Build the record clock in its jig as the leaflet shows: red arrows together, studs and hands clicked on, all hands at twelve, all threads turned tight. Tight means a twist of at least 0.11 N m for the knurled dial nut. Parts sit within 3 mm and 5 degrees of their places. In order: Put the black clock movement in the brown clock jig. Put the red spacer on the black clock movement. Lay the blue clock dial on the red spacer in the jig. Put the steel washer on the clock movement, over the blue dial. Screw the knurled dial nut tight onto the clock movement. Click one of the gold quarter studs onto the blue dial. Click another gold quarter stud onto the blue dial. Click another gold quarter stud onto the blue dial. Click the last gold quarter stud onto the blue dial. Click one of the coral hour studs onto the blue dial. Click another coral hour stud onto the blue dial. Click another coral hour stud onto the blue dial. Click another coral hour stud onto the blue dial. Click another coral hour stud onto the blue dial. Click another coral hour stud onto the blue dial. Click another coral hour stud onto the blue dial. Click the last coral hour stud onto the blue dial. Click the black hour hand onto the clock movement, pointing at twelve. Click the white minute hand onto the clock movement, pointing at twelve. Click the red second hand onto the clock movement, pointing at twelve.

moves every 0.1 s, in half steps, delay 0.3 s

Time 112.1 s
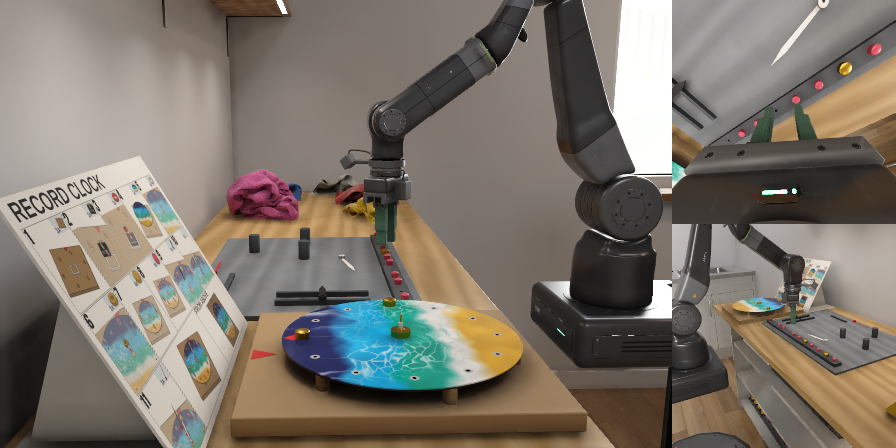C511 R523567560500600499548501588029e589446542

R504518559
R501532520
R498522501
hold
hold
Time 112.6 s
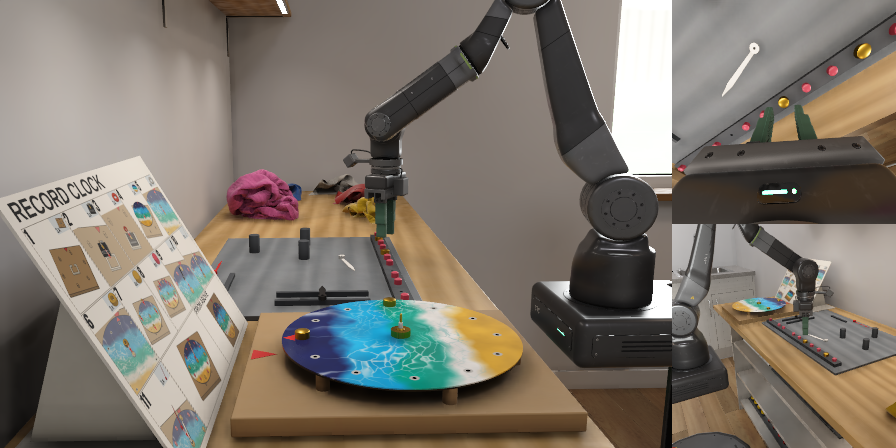C511 R525570581500600499548501588029e585448550

hold
R502500499
R503508497
R503522497
R503528497
R502526499
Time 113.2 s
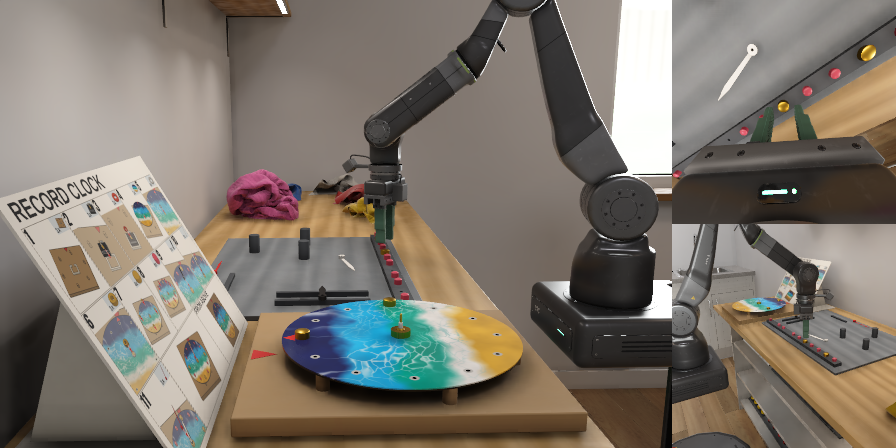C511 R524572581500600500548500588029e583449551

R502518499
hold
hold
R502498499500500500482
hold
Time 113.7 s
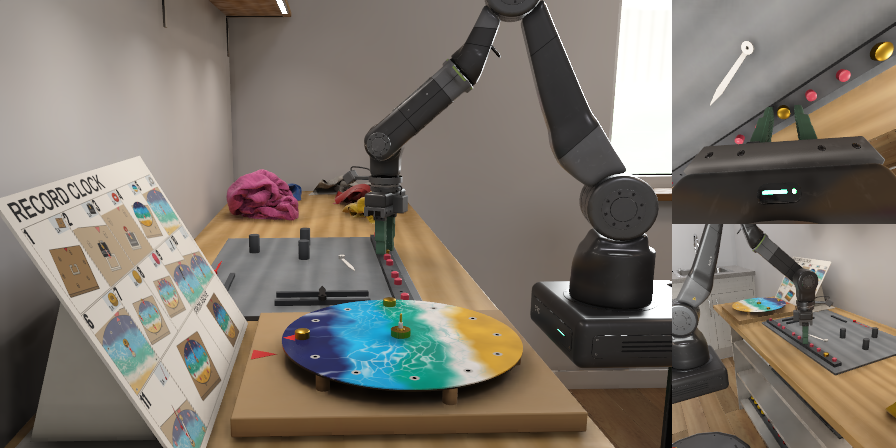C511 R525579581500600500548500588029e579451551

hold
hold
hold
hold
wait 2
R503498500500500500490
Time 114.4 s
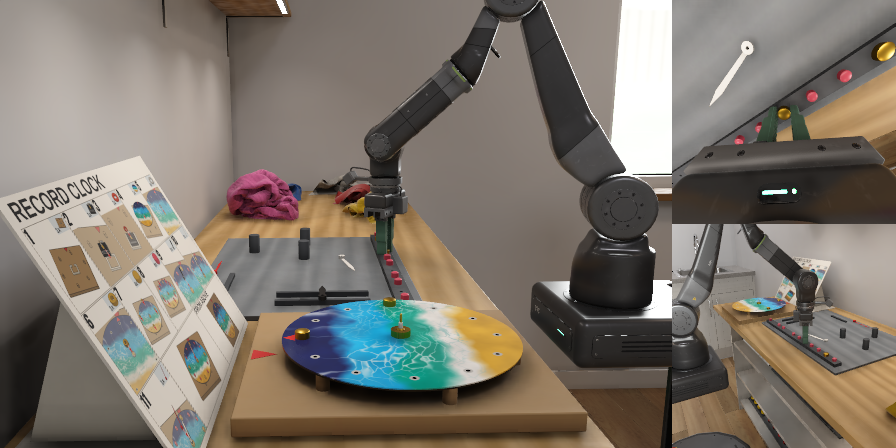C511 R525579581500600500548500588017e579451551

hold
R503500497
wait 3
R503480497
R503456495
R506430479
R507418458
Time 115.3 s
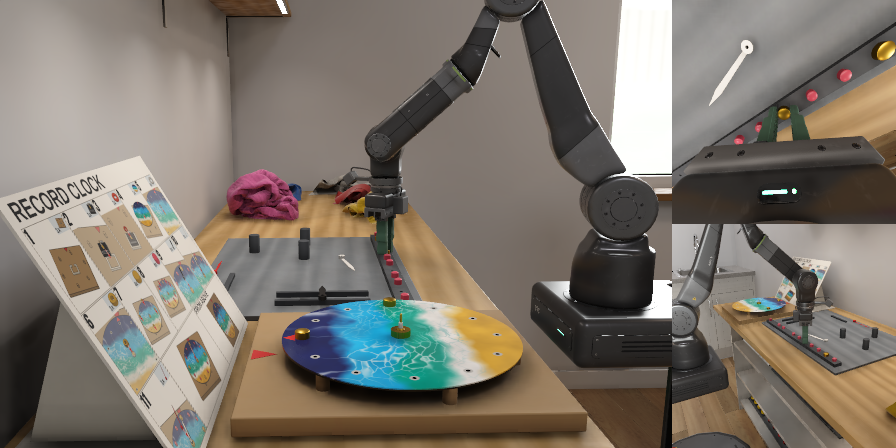C511 R525579581500600500548500588017e579451551

R515434426
R521460398
R522480384
R523494379
R523500379
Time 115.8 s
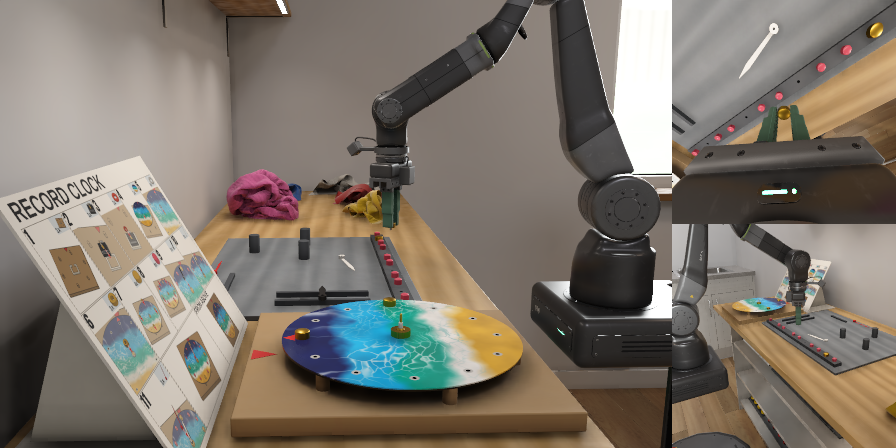C511 R527562568500600500548500588017e593444545

R524500380
R523500379
R523500379
R523500379
R523500379
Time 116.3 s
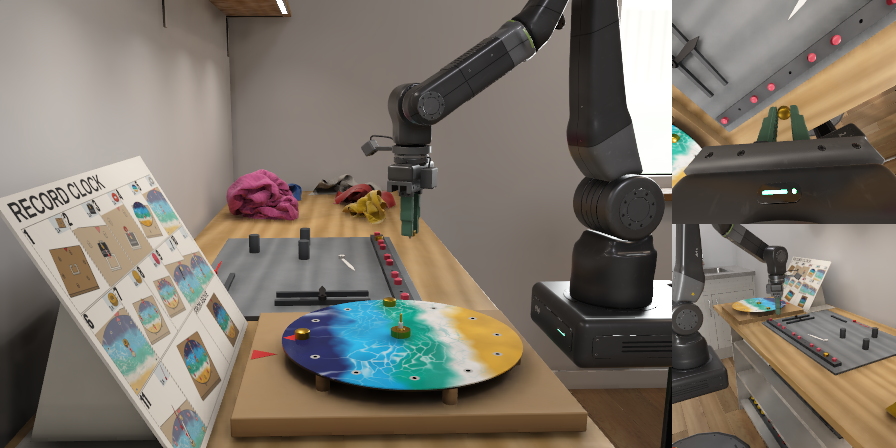C511 R533560535500600501548499588017e603441535

R521500380
R521500380
R523500379
R523500379
R523500379
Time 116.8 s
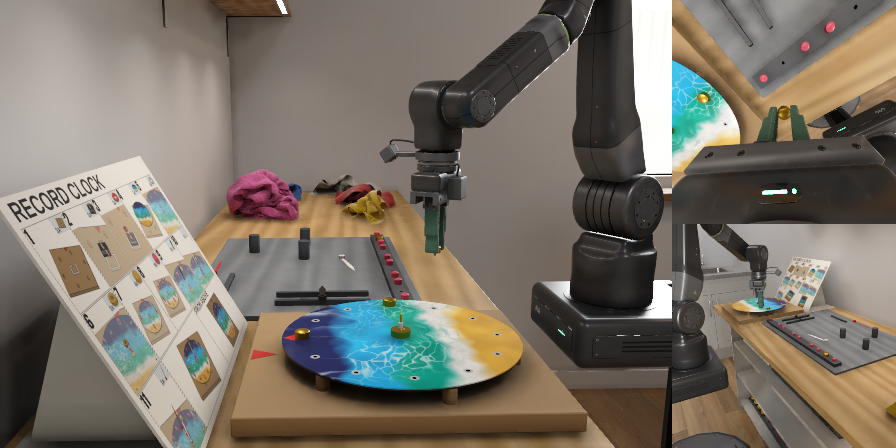C511 R540560502500600501548499588017e606441526

R521502380
R521502380
R522500381
R520502388
R517506404
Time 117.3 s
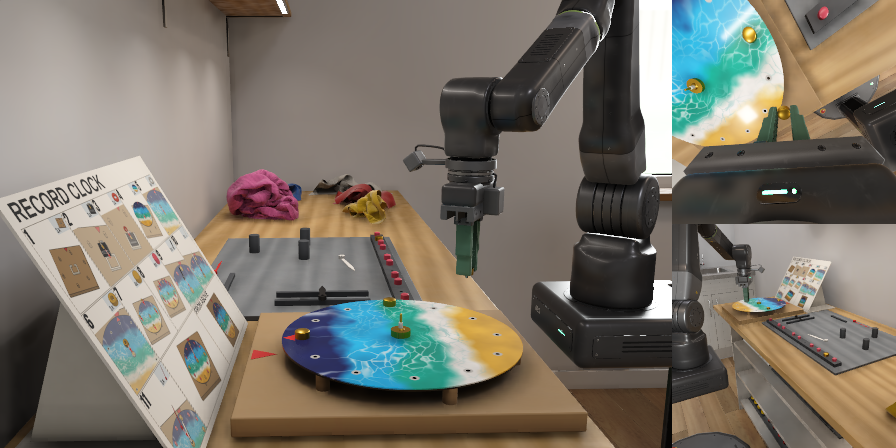C511 R546560468500600501548499588017e605444514

R510520443
R504532479
R500524497
hold
hold
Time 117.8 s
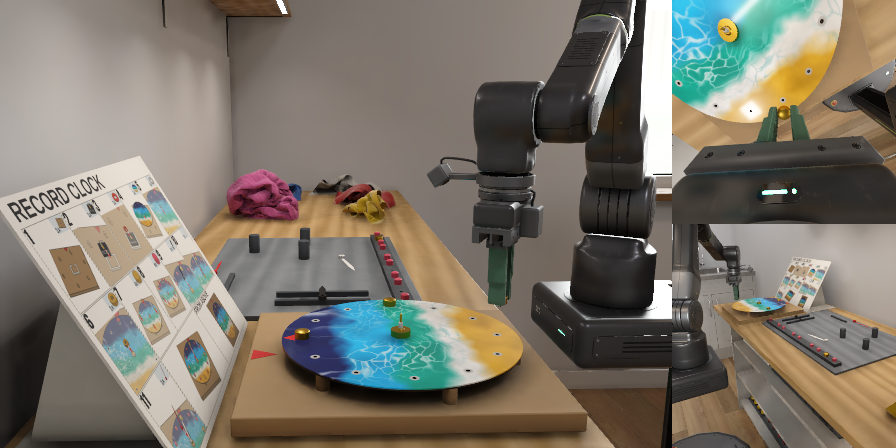C511 R550564445500600500548500588017e602450498

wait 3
R498498501
hold
R500500503
hold
hold
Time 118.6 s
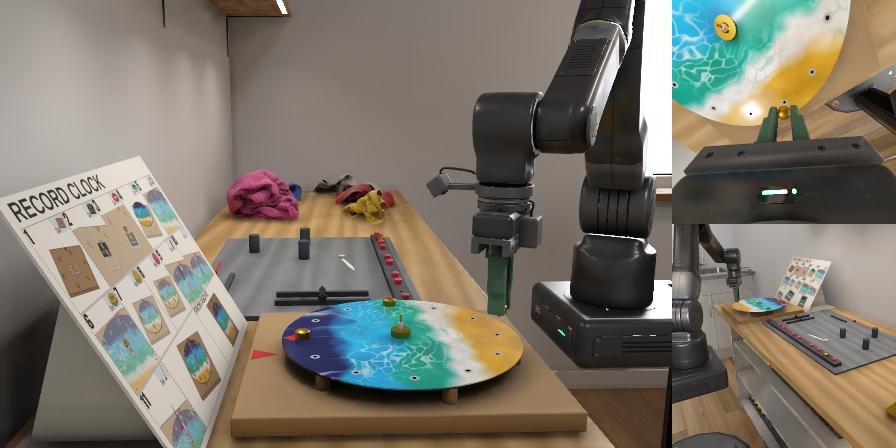C511 R550565444500600500548500588017e602450497

R501516502
R501530502
R501530502
R500520503
R501510504
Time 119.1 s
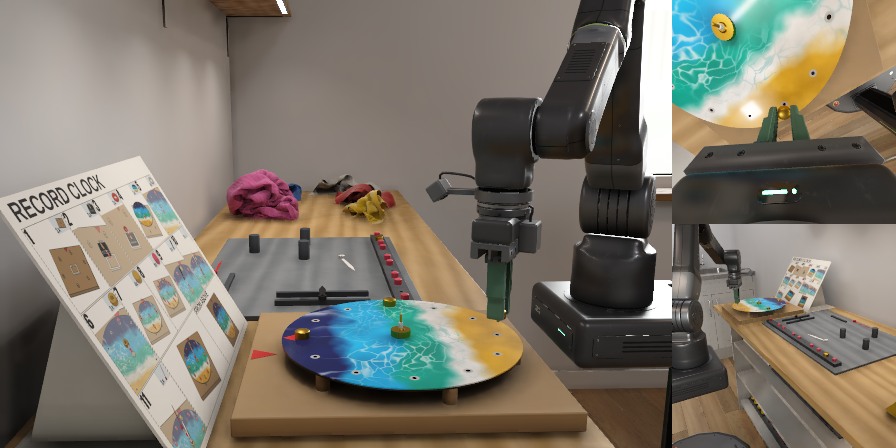C511 R550568445500600500548500588017e601451497

hold
R501498502
hold
R501500502
R501506502
R501510502
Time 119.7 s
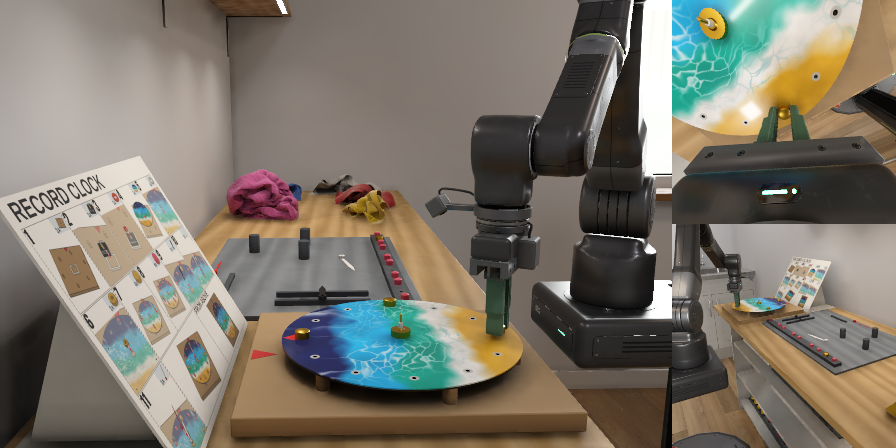C511 R550572445500600500548500588017e600452494

R501512502
R501518502
R501520502
R501516502
R501506502
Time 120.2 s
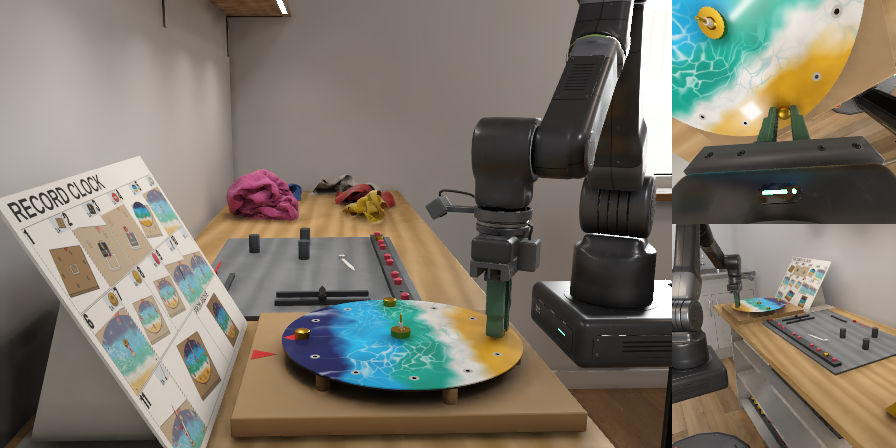C511 R550572445500600500548500588017e599453494

R501498502500500500512
R501496502
hold
hold
hold
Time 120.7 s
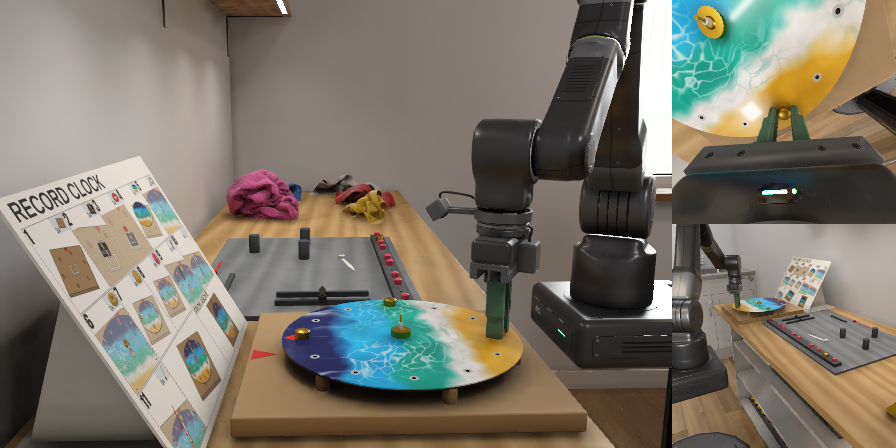C511 R550573445500600500548500588017e600453494

hold
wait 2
R499480506
R498464517
R493472552
R488488587
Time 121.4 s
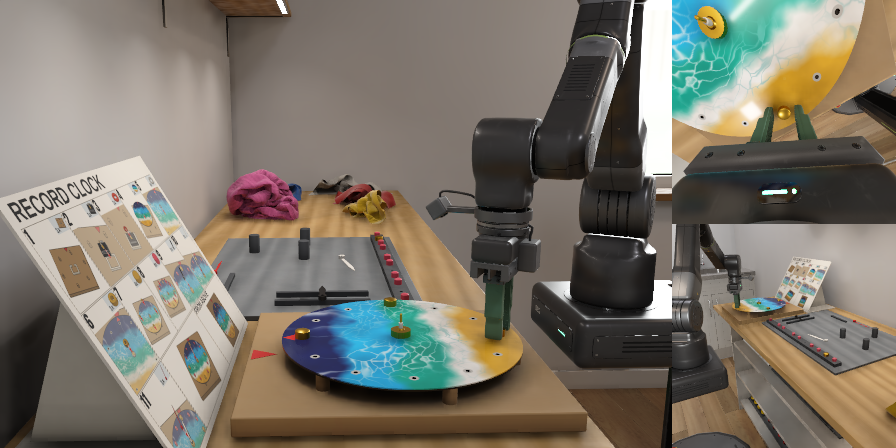C511 R550572445500600500548500588029e600453494

R484496608
R484498616
R483500622
R483500622
R483500622
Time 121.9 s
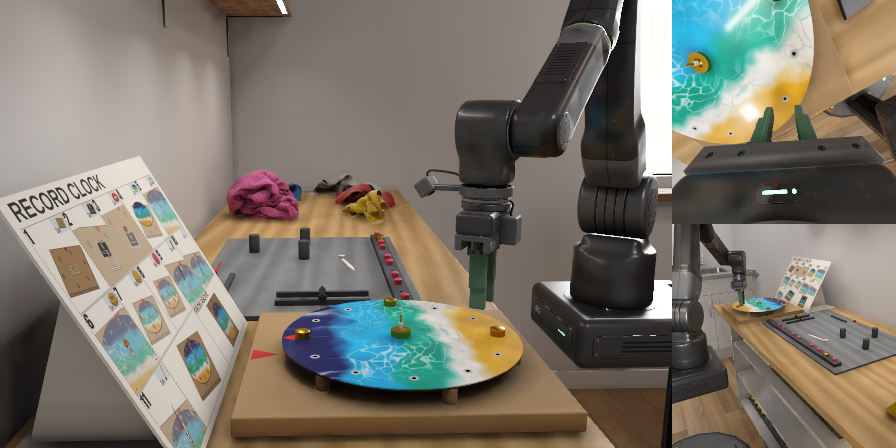C511 R547567461500600499548501588029e602447505

R483500622
R483500622
R482498620
R482498620
R482500620
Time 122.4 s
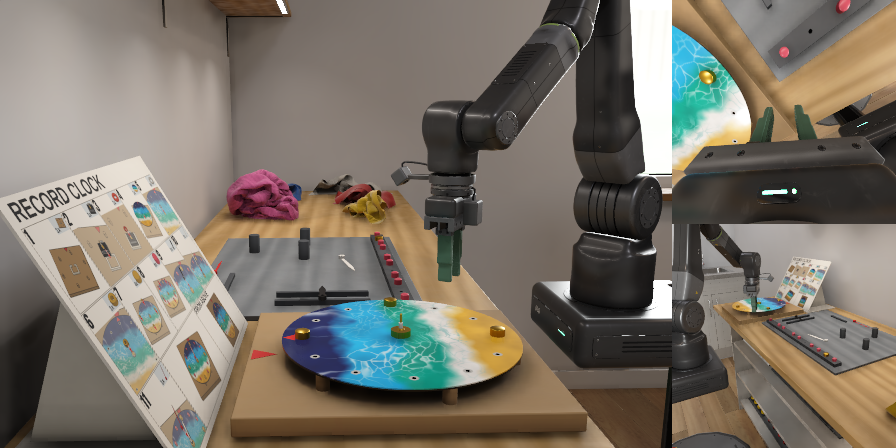C511 R542567498500600499548501588029e603443523

R481500623
R480500622
R482500620
R482500620
R480500622
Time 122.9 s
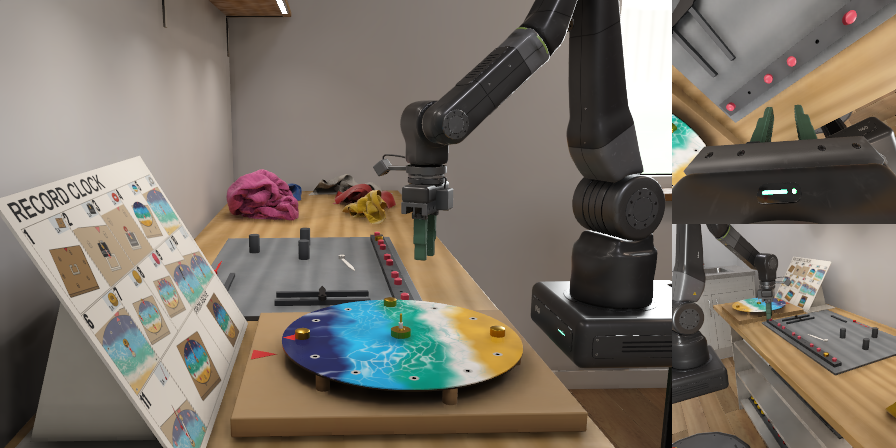C511 R537567528500600499548501588029e601442531

R480500622
R483500622
R483500622
R480498622
R480498622
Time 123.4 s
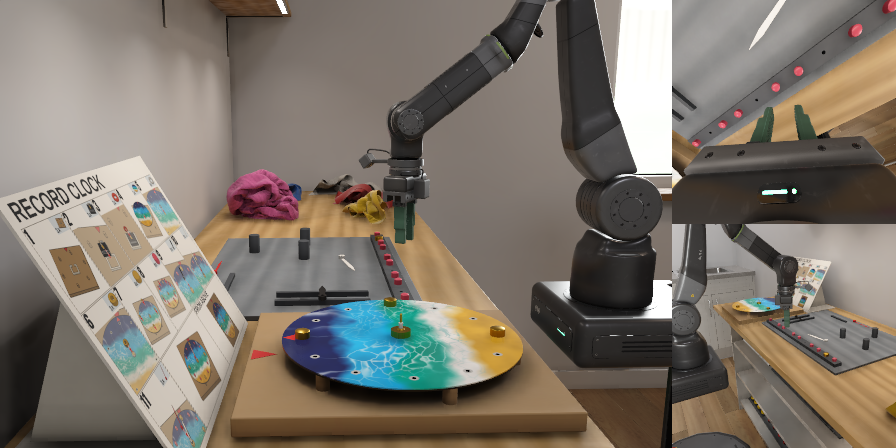C511 R532568561500600499548501588029e595444542

R482500620
R483502619
R483502612
R484506595
R490518557
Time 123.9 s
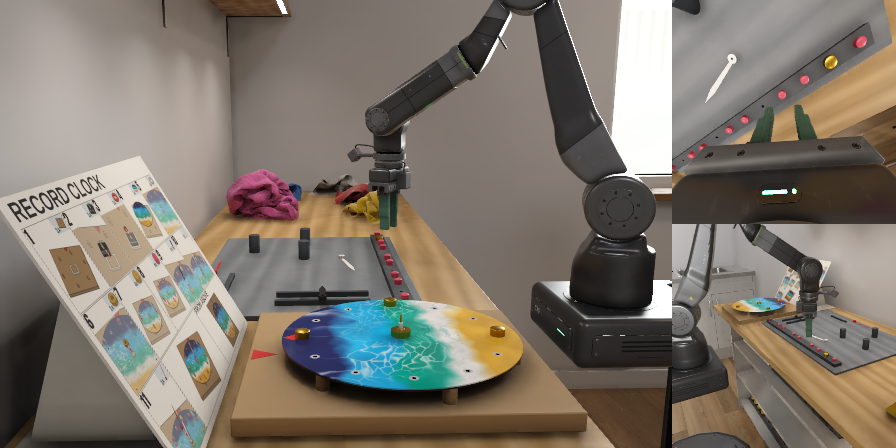C511 R527568594500600499548501588029e585448556

R496528521
R500520503
hold
hold
hold
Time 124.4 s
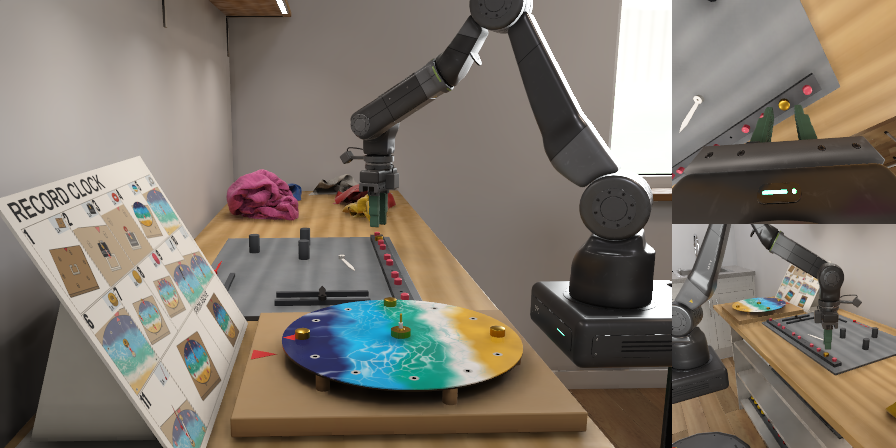C511 R523572615500600499548501588029e577455568

hold
hold
R503498495
hold
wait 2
R503514497
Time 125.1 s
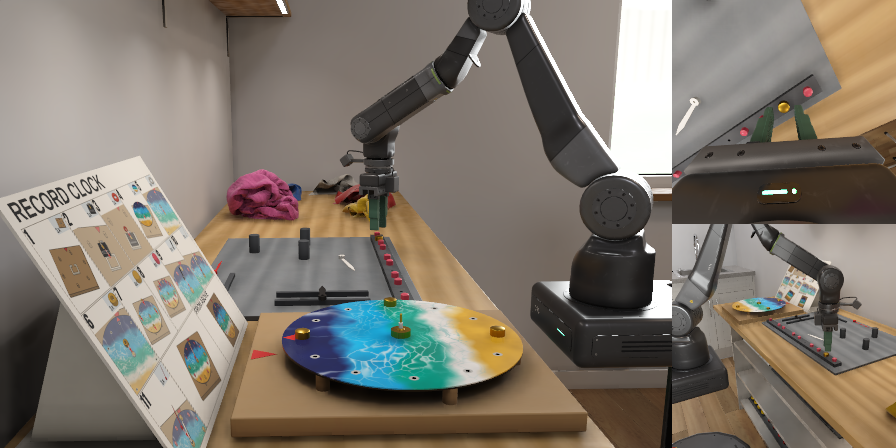C511 R524573615500600500548500588029e577455567

R503528497
R503528497
R502520499
R502510499
R502502499
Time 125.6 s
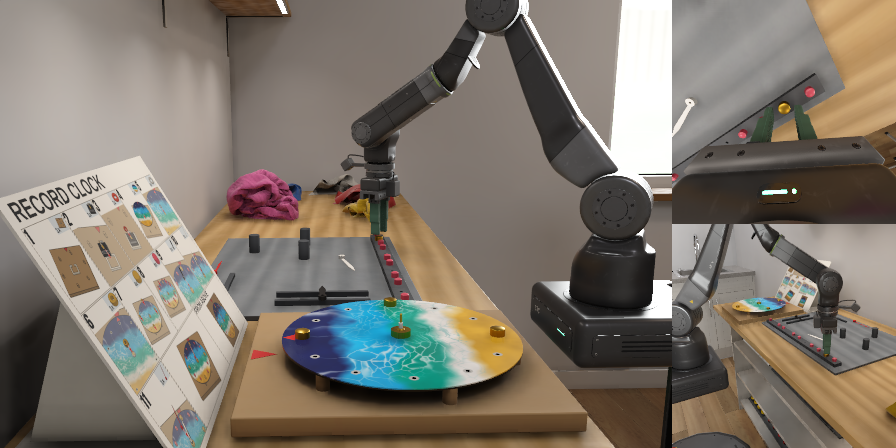C511 R524576614500600500548500588029e576456568

hold
R503498497500500500482
hold
hold
hold
hold
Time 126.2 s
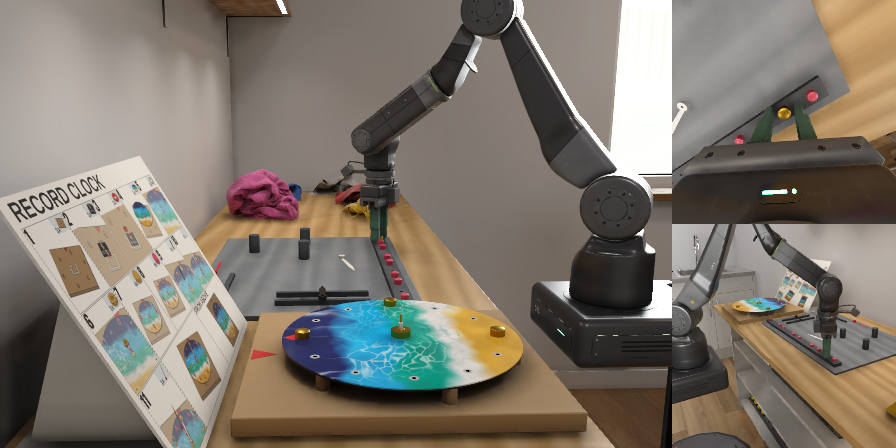C511 R524579614500600500548500588029e574457569

hold
hold
R502498499500500500490
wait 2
R502478499
R501454494
R502428480
R501414463
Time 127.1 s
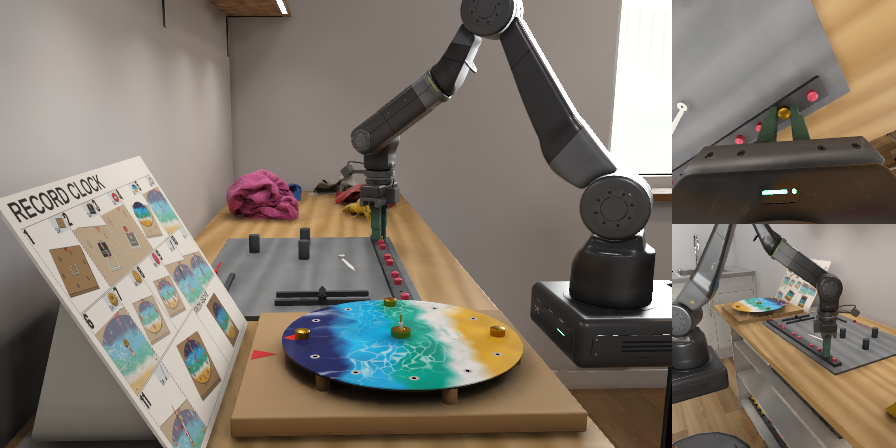C511 R524577614500600499548500588017e575457568

R500424430
R499446400
R498470383
R499488378
R499498378
